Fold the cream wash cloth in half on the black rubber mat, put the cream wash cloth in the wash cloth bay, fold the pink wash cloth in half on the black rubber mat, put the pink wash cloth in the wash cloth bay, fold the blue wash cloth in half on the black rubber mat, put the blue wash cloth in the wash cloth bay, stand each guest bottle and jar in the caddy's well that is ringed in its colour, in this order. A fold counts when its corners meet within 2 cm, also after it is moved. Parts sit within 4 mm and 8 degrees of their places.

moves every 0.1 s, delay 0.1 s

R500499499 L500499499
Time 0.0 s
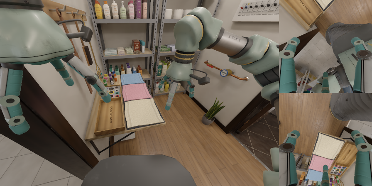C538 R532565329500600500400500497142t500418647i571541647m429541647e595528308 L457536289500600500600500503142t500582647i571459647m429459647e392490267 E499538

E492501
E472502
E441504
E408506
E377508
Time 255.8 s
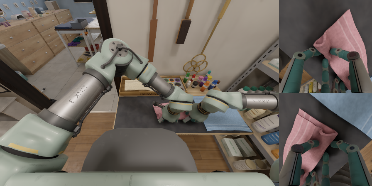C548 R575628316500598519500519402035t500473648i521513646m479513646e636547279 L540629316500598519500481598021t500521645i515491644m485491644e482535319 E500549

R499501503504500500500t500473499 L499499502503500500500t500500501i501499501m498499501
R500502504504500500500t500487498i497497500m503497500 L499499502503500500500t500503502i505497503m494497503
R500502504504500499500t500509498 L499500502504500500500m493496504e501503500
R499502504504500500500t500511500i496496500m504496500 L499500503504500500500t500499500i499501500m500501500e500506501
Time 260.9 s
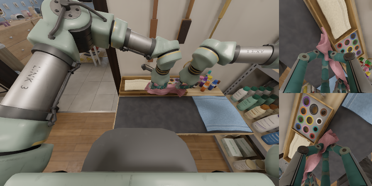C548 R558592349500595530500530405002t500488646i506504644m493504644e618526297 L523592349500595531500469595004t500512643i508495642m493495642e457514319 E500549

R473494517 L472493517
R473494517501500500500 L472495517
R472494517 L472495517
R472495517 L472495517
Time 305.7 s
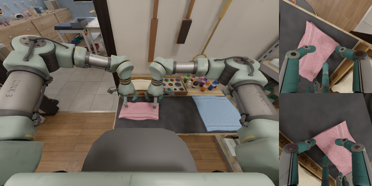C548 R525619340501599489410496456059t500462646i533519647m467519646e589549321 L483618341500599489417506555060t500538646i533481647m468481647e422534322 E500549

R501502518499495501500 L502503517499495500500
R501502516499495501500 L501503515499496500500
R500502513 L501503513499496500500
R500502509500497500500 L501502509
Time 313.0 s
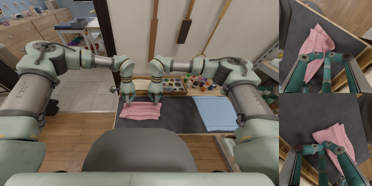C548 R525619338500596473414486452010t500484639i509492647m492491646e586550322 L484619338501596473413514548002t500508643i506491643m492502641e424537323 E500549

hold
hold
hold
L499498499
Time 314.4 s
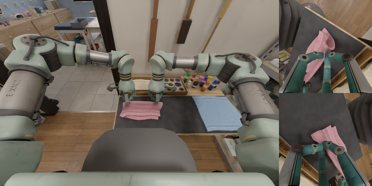C548 R524611334500596473414486452010t500484639i509492647m492491646e588546321 L484611334501596473413514548002t500508643i506491643m492502641e422532322 E500549

R500478497 L499478497
R500477498 L499477499
R500475501 L498475501
R500474503 L498474503
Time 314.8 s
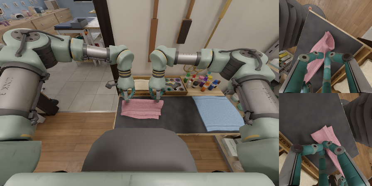C548 R524605334500596473413486452010t500484639i509492647m492491646e588541321 L484605334501596473413514548002t500508643i506491643m492502641e422528321 E500549

R499475506 L498474506
R499476509 L497476508
R499479511 L497478512
R499480515 L497480514
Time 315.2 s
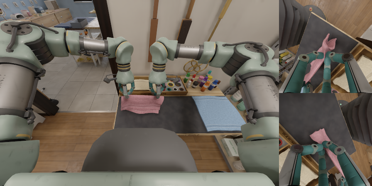C548 R524598336500596473413486452010t500484639i509492647m492491646e587536321 L483598336501596473413514548002t500508643i506491643m492502641e422524320 E500549

R499483518 L498483518
R499484521 L498484521
R499487523 L498487523
R499489523 L497489524
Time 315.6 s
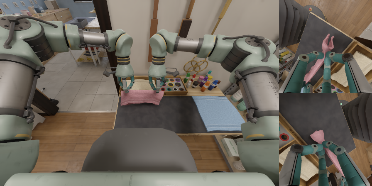C548 R523593343500596473414486452010t500484639i509492647m492491646e583533321 L483593342501596473413514548002t500508643i506491643m492502641e425521320 E500549

R499491523 L497492523
R499493522 L497493522
R499495521 L498495521
R499496520 L498496520
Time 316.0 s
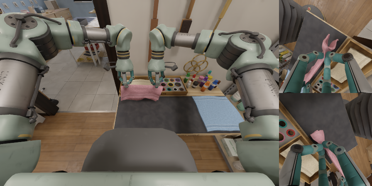C548 R523591350500596472413486452010t500484639i509492647m492491646e578531322 L482591350501596473413514548002t500508643i506491643m492502641e429521321 E500549

R500497519 L498497518
R500497518 L498497517
R500497516 L498497516
R500497514 L498497514
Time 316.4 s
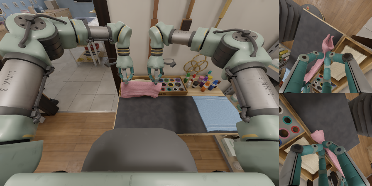C548 R522591356500596472413486452010t500484639i509492647m492491646e574530323 L482590356501596473413514548002t500508643i506491643m492502641e433522321 E500549

R500498512 L498498512
R500499510 L499498510
R501499507 L499499506
hold
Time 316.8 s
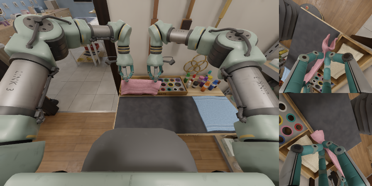C548 R522590360500596473414486452010t500484639i509492647m492491646e570530324 L482590359501596473413514548002t500508643i506491643m492502641e435522322 E500549

hold
hold
L499498499
hold
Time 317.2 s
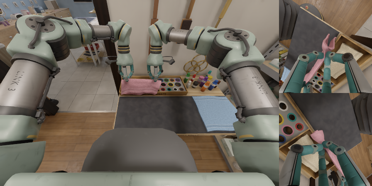C548 R522590360500596473413486452010t500484639i509492647m492491646e570530324 L482590360501596473413514548002t500508643i506491643m492502641e436523322 E500549

hold
hold
hold
hold
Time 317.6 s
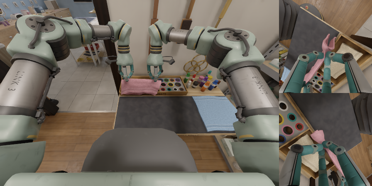C548 R522590360500596473414486452010t500484639i509492647m492491646e570530324 L482590360500596473413514548002t500508643i506491643m492502641e436523322 E500549

hold
hold
hold
hold
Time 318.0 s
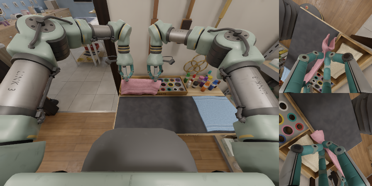C548 R522590360500596473414486452010t500484639i509492647m492491646e570530324 L482590360500596473413514548002t500508643i506491643m492502641e436523322 E500549

hold
hold
hold
hold
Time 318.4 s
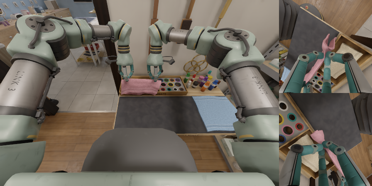C548 R522590360500596473414486452010t500484639i509492647m492491646e570530324 L482590360500596473413514548002t500508643i506491643m492502641e436523322 E500549

hold
hold
hold
hold
hold
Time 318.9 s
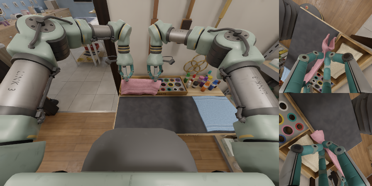C548 R522590360500596473414486452010t500484639i509492647m492491646e570530324 L482590360500596473413514548002t500508643i506491643m492502641e436523322 E500549

hold
hold
R501495500 L499496500
R501492501 L499493501
R501490502 L499490502
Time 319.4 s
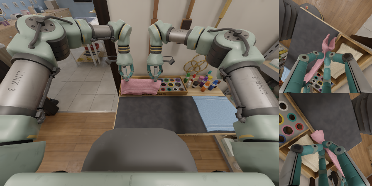C548 R522590360500596473413486452010t500484639i509492647m492491646e570530324 L482590360501596473413514548002t500508643i506491643m492502641e436522322 E500549

R501490503 L499489503
R501492504 L499491503
R501493504 L499493504
R501495505 L499495506
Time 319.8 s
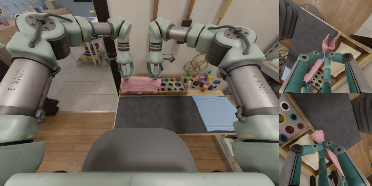C548 R522588362500596473414486452010t500484639i509492647m492491646e568528323 L482587361501596473413514548002t500508643i506491643m492502641e437521322 E500549

R501496507 L499496507
R501498508 L499497508
R501498509501500500500 L499498509501500500500
R501498509 L499499509
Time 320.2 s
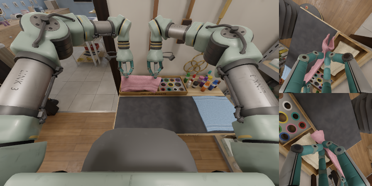C548 R522587364500596473414486452010t500484639i509492647m492491646e565528324 L482586364501596473413514548002t500508643i506491643m492502641e440522322 E500549

R501499508502500499500 L499499508502500500500
R501500507 L499500507
R501502506 L499502505
R501505505502500500500 L499504504502500501500
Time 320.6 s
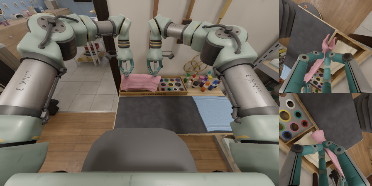C548 R522587367500597474413487452010t500484639i509492647m492491646e562528324 L482587367501597474413514548002t500508643i506491643m492502641e442523323 E500549

R501507504 L499507504
R501509503 L499509503
R501510502 L499510503
R500511501501500500500 L498510502501500500500
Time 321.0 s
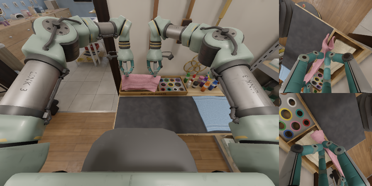C548 R522589369500597475413488451010t500484639i509492647m492491646e562530325 L482589368500597475413513548002t500508643i506491643m492502641e444525323 E500549

R500510501 L498510501
R501510500 L498510500
R501510500 L499510500
R501510500 L499510500
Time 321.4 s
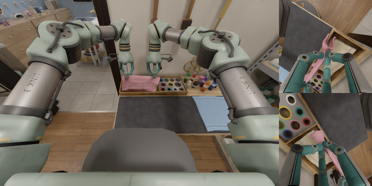C548 R522593369500597475414488451010t500484639i509492647m492491646e562532325 L482593369500597476413512549002t500508643i506491643m492502641e443527324 E500549

R501510500 L499510500
R501509501 L499509501
R501508502 L499508502501499500500
R501507505502500500500 L499506505502499500500
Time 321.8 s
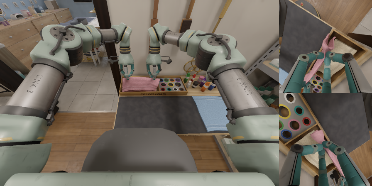C548 R522596370500597476414488451010t500484639i509492647m492491646e561535325 L482596370500597476413512549002t500508643i506491643m492502641e444529325 E500549

R501506507 L499506507
R501506509503500500500 L499505509503500500500
R501506510503500499500 L499506510503500500500
R501507510504500499500 L499506510504500500500
